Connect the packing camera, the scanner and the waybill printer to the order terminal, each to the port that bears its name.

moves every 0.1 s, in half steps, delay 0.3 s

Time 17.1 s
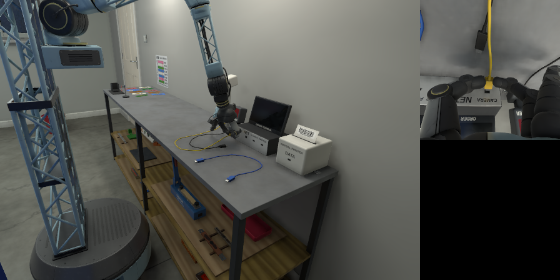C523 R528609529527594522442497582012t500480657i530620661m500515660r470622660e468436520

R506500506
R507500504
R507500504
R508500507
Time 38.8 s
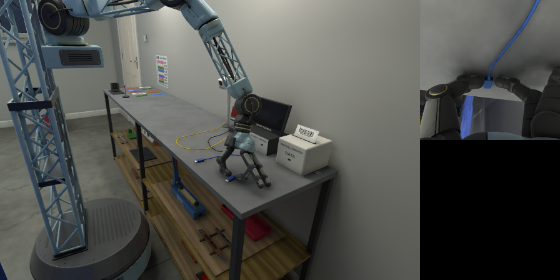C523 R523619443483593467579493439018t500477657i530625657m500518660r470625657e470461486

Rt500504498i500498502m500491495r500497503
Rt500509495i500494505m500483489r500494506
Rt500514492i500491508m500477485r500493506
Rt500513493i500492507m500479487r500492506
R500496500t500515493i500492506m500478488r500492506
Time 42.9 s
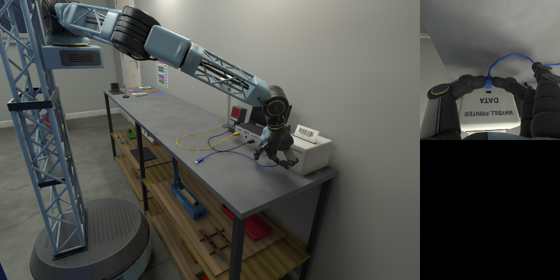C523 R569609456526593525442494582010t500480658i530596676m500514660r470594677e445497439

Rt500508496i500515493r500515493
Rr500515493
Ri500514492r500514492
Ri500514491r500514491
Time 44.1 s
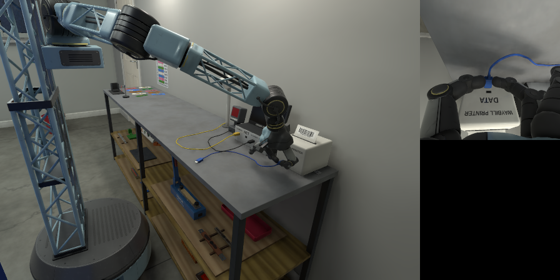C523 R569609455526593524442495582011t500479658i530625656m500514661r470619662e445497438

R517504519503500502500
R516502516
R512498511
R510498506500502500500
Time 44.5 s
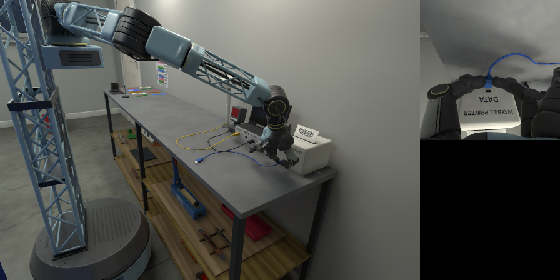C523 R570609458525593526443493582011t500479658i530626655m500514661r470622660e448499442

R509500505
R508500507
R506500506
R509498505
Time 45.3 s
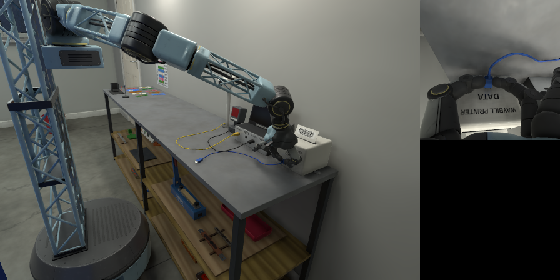C523 R574609460525593526443492582011t500480658i530626655m500514661r470622659e450500445

R512502511
R512502511
R512502511
hold
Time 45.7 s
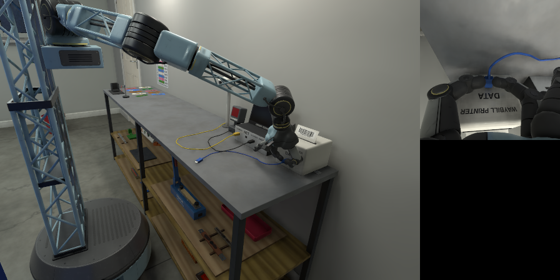C523 R575609460525593526443492582011t500480658i530626655m500514660r470622659e451500446

hold
hold
R508502509
R512502511
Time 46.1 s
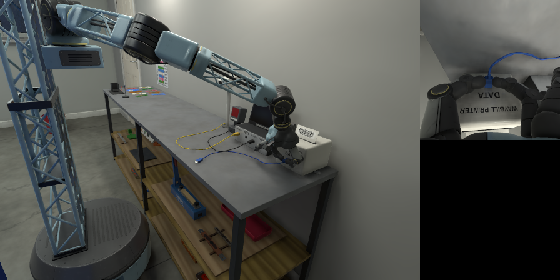C523 R576609461525593526443492582011t500480657i530626655m500514660r470622659e452501447

hold
hold
R507502508e501512505
R502500504e502506501
R499500502e501502498
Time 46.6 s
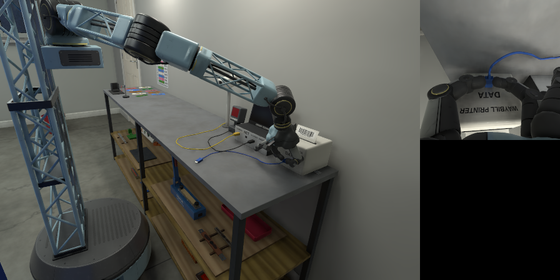C523 R576609461525593526443492582011t500480657i530626655m500514660r470622659e452501447

R497498501
hold
hold
hold
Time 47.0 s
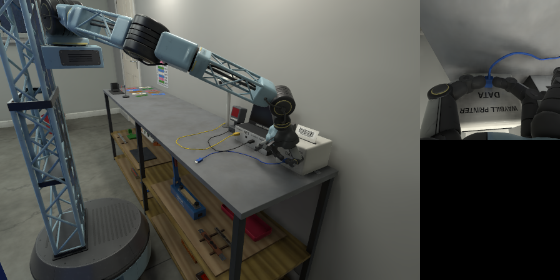C523 R575609461525593526443492582011t500480658i530626655m500514660r470622659e451501446

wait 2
Rt500504498m500493497r500502498
R500500500t500500499m500499500r500501500
Rt500499500m500501500
Rt500499500
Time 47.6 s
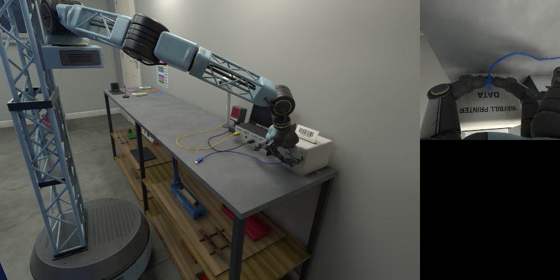C523 R575609461525593526443492582011t500480658i530626655m500514661r470622659e451501446

Rt500499500m500501500r500501499
Rt500499500
Rt500496500m500504500r500501499
Rt500495500m500504499
Rt500497500
Rt500500499m500503500r500504497
Rt500502500i500499501m500501500r500505496
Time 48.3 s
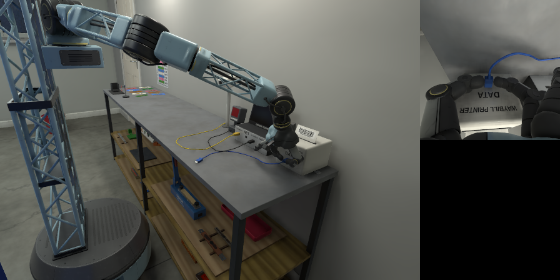C523 R575609461525593526443492582020t500476658i530626655m500519661r470620662e451501446

Rt500503500
R497492501
R494480503i500499501
R482472515502498501500r500502498
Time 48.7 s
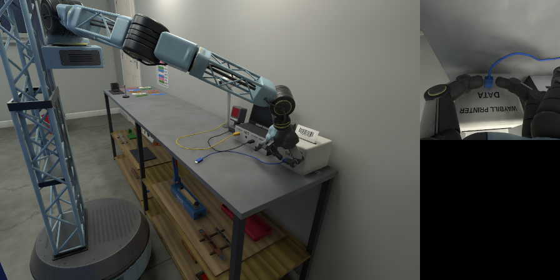C523 R575609461525593526443492582022t500476658i530626656m500521660r470623659e451501446

R468474532503498502500
R455480550505498503500
R445486563507500504500r500503497
R441488575508498502500e473472463
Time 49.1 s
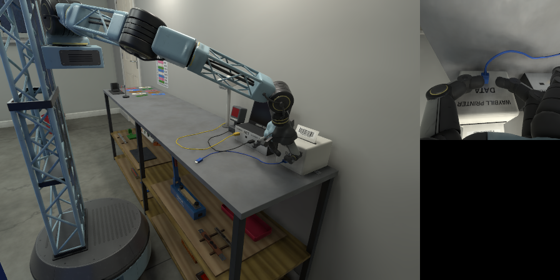C523 R572605464524593527443491581020t500477658i530625657m500521660r470622659e448495442

R435490580510498503500
R432494583509498505500
R433492584509498505500r500504496
R436496583510498503500e484480484
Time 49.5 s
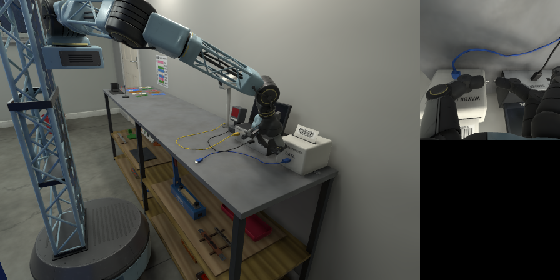C523 R559602479523592532443486581020t500477658i530625657m500521660r470622659e442488434

R443500576510498503500e491492488
R457512567507498504500e498500499
R472524560505498503500
R490528545505498503500
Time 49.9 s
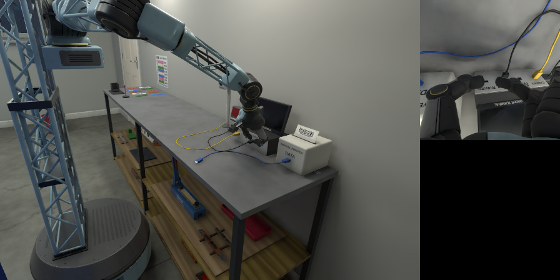C523 R546601496521590537442481579020t500477658i530625657m500521660r470622659e439481431

R504530525
R508524509
R504512505
hold
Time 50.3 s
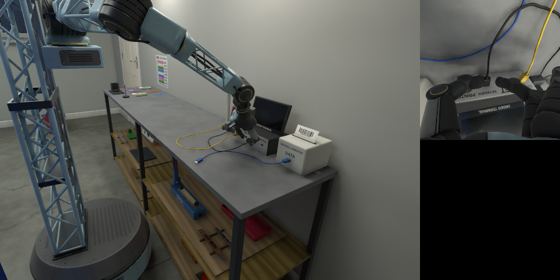C523 R543607506519590540442477578020t500477658i530625657m500521660r470622659e442485434

R500498500
hold
hold
hold
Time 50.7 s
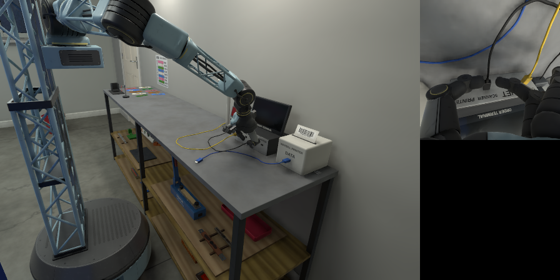C523 R544608507518590540442477578020t500477658i530625657m500521660r470622659e443486434

R500506500
R500514500
R500516500498502499500
R500514500
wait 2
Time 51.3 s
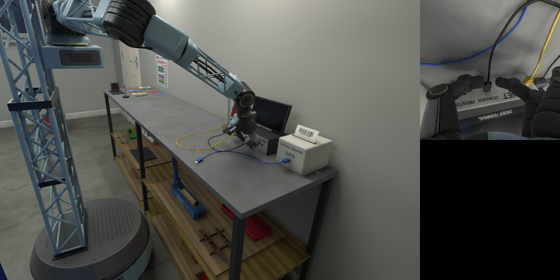C523 R544610507518590540442477578020t500477658i530625657m500521660r470622659e443487435

hold
hold
R500500500t500502500m500498500r500503498
Rt500505500m500495500
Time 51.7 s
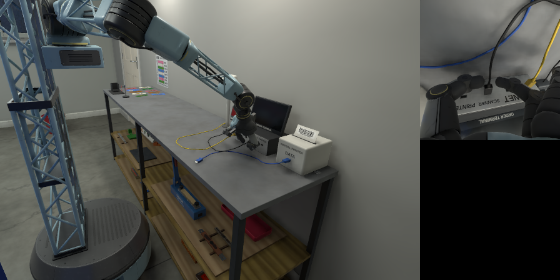C523 R544612507519590539443478579020t500477658i530625657m500521660r470622659e443488435

Rm500495500
Rt500504500m500495500
Rt500503500m500495500
Rt500503500m500495500
Rt500504500m500495500
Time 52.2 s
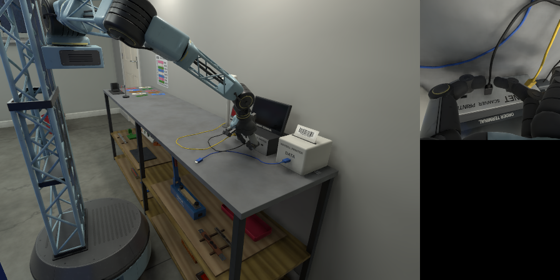C523 R544612507519590539443478579011t500481658i530625657m500516660r470624657e443488435

Rt500504500m500494500
Rt500504500
Rt500505500m500494500
Rt500500499m500494499
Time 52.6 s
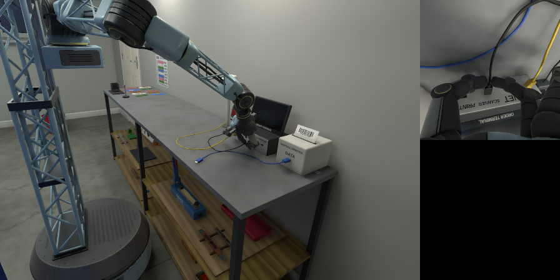C523 R544612507519590539443478579003t500484658i530625657m500511661r470625657e443488435

Rt500501499m500498499
Rt500506496i500497503m500490494r500497503
Rt500510494i500493506m500486490r500493506
Rt500509495i500493506m500487492r500493506
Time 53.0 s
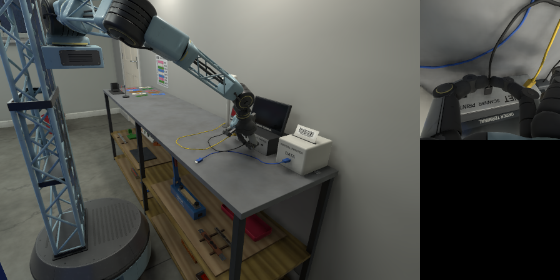C523 R544612507519590539443478579001t500485659i530625657m500509662r470625657e443487435

Ri500492506r500492506
Ri500492506r500492506
Ri500492506r500492506
Rt500508495i500492505m500487492r500492505
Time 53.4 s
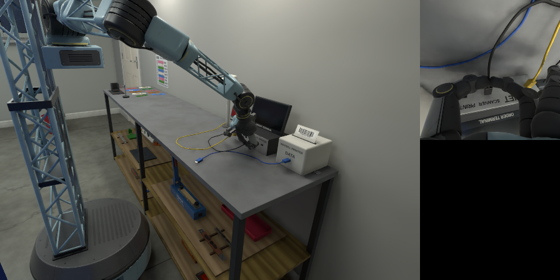C523 R544612507519590539443478579000t500486658i530618663m500508660r470618663e443488435

R503500502t500509495i500492505m500486492r500492505
R507498504i500492505r500492505
R509498505t500510495i500492505m500484491r500492505
R509498508t500511494i500492504m500482489r500492504
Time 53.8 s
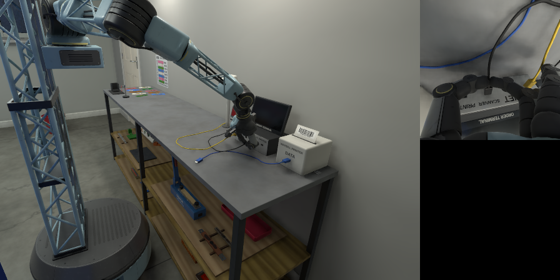C523 R544612507519590539443478579000t500487658i530608670m500508660r470608670e443488435

R511500509t500512493i500495503m500480487
R513498510t500513492i500496502m500478486
R516498512t500514491i500496502m500476484r500496501
R518498513i500498501
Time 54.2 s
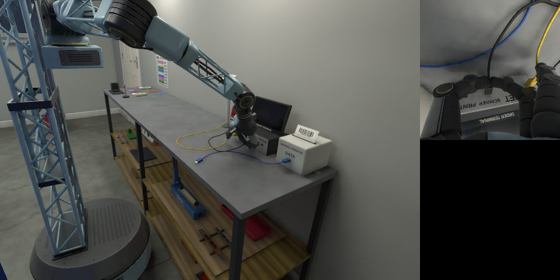C523 R544612507519590539443478579000t500487657i530600674m500508660r470598675e444488436

Ri500498501
Rt500514492i500498500
R517496514
R517496514500498500500
R518496513i500498501
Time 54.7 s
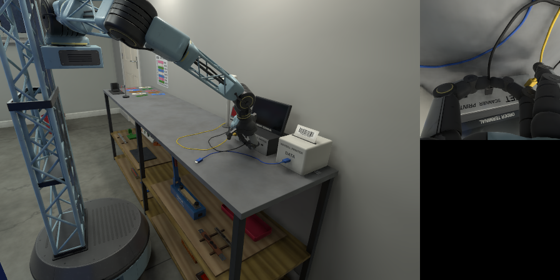C523 R544612507519590539443478579000t500488657i530596676m500508659r470594676e444488436

hold
R516496512
R513496510
R509496505
R505496503
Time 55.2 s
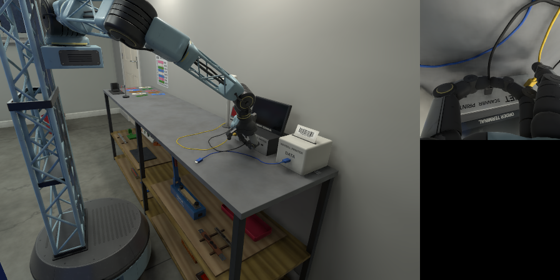C523 R544612507519590540442478578000t500488657i530595676m500508659r470594676e444488436

R502496501
hold
hold
R502498504
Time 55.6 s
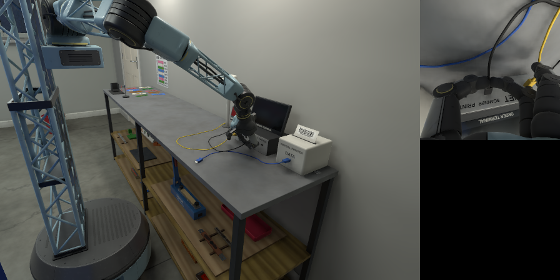C523 R544612507519590540442478578000t500488657i530595676m500508659r470594676e443488435

R503498502
hold
R503498502
hold
hold
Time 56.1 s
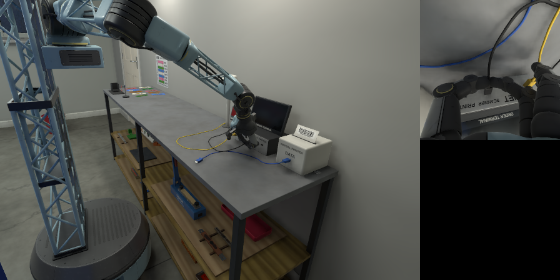C523 R544612507519590540442478578000t500488657i530595676m500507659r470594676e443488435

Rt500511493i500503499m500480487r500503499
Rt500501498i500514493m500494494r500512494
Rt500490500i500524486m500511499r500522488
Rt500485502i500522486m500517501r500521487
Rt500484502i500518486m500518501r500516489
Rt500491501i500507494m500511501r500512491
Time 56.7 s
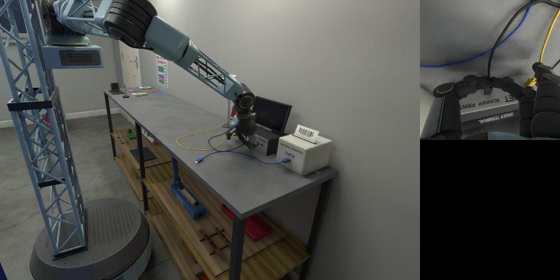C523 R544612507519590540442478578000t500488657i530599675m500508659r470598675e444488436

Ri500505496m500504500
Ri500505496m500499500
Rt500501500i500504496
Rt500501500
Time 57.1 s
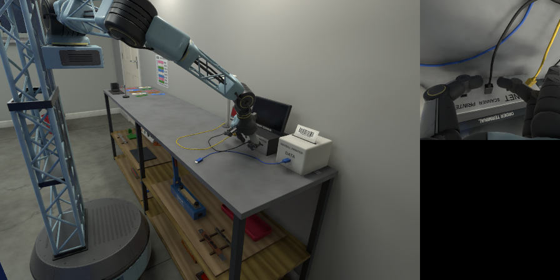C523 R544611507519590540442478578029t500473658i530621661m500525660r470620661e444488436

hold
Ri500504496
Ri500503497
hold
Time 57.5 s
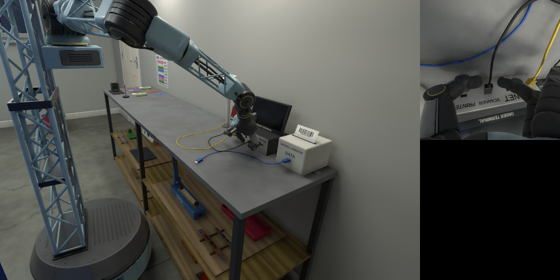C523 R544612507519590540442478578028t500473658i530622659m500524660r470625657e444488436

R497490501
R495476497500502500500e493482492
R481460489500508500500i500503497e482460478
R463448476500516500500e470430469
R453452473498526499500e474404478
R461470480498534499500i500503497
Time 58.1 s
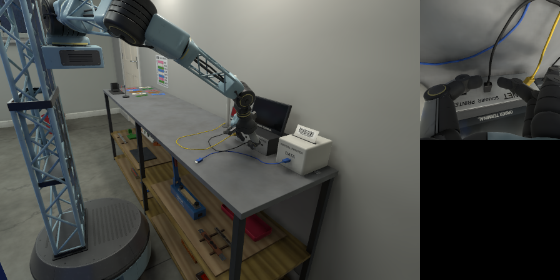C523 R543608506520590539443478579028t500473658i530620661m500524660r470625657e442483434

R467488490497536501500
R473492491497536501500i500503497
R477494492499528502500i500503497
R484496496499520502500i500503497
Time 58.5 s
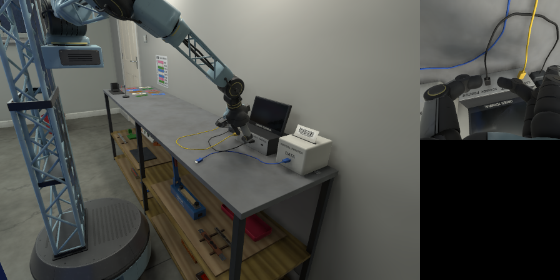C523 R535600502528590533461479590028t500473658i530619662m500524660r470625657e440462434

R491500495499514502500i500503497e518458540
R494500499498512499500i500504496e519464543
R492500498498512499500e522464550
R491500499499510502500i500506495e525456561
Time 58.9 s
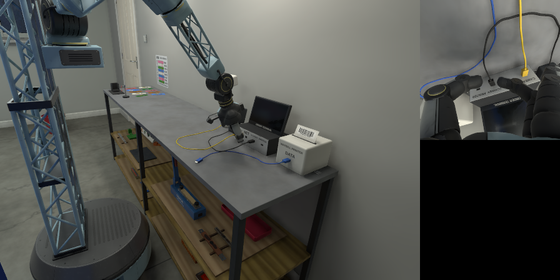C523 R531599500534590527479480596028t500473658i530616664m500524660r470625657e445446445

R490504501499510502500e533456579
R489506503499512502500e541454602
R493498500499512502500i500505496e541450618
R497494498497512501500i500505496e532460606
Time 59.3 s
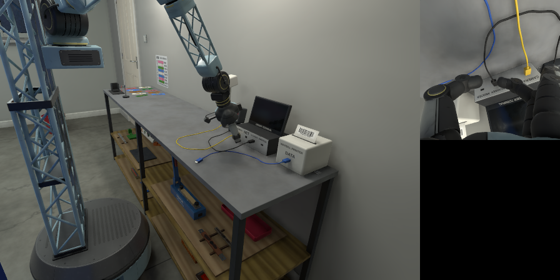C523 R529599499536590523487480597028t500473658i530616664m500524660r470625657e450438457

R493498496497512501500i500505496
R492500493498514499500i500505496
R490498497498520499500
R484500496497528501500
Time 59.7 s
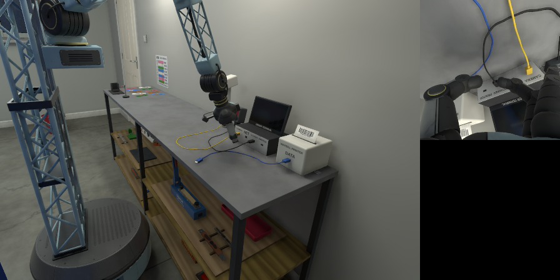C523 R528599499537591520496480598028t500473658i530621660m500524660r470625657e457430478

R482500495496532502500
R482500495496534502500i500502498
R479502493496540502500
R473502491496548502500
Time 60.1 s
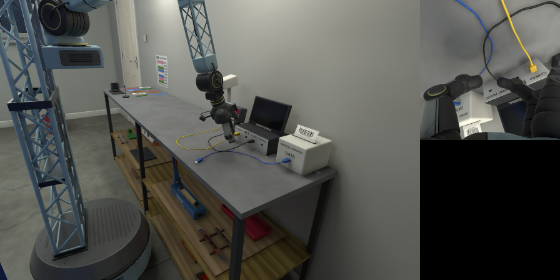C523 R525599498540591513512481597028t500473658i530623659m500524660r470625657e461426497

R468500491496556502500
R465500489496564502500i500503497
R463502488495570504500
R463504488495572504500
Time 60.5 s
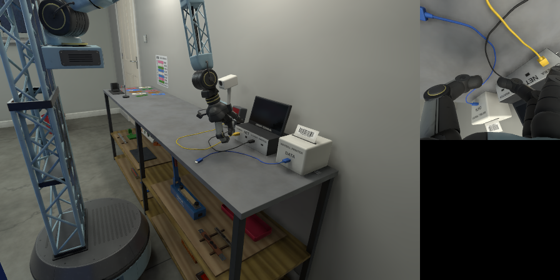C523 R521599495540591499542482589028t500473658i530623659m500524660r470625657e463425517

R462504490495572504500
R461502487497572505500
R461502487499572506500
R462504485499572506500
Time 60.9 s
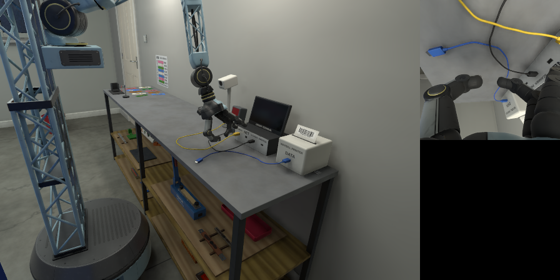C523 R514599493534592481577484562028t500473658i530622659m500524660r470625657e463427534

R464506486499570506500
R464510486499566506500
R463516484500564507500
R463530484501558505500
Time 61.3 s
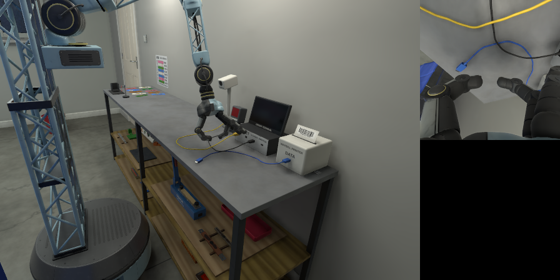C523 R506599489517593466598487515028t500473658i530622659m500524660r470625657e462430550

R468538484501550505500
R471540486502538504500
R479534488501524503500
R488520493
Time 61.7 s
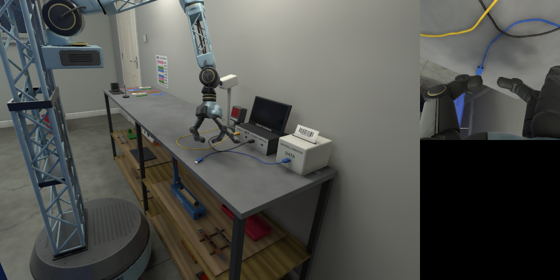C523 R497603485495593464593491464028t500473658i530622659m500524660r470625657e464441556

R496506500500502500500
hold
R500500500
hold
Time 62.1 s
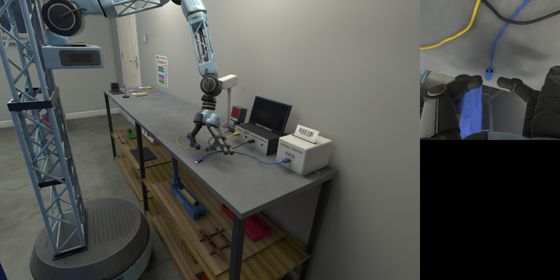C523 R493609484488593465587492450028t500473658i530622659m500524660r470625657e466445555

hold
hold
R499508490500498500500
R497518482
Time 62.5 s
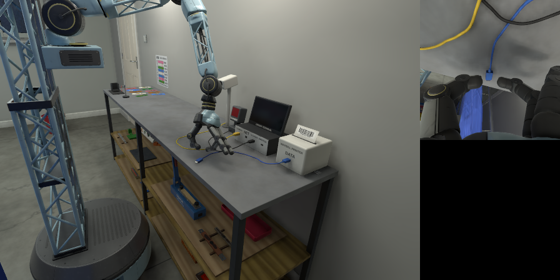C523 R493609484489593466586492450028t500473658i530622659m500524660r470625657e466445555

R495526481499498502500
R495528485
R496528491498498499500
R499522495
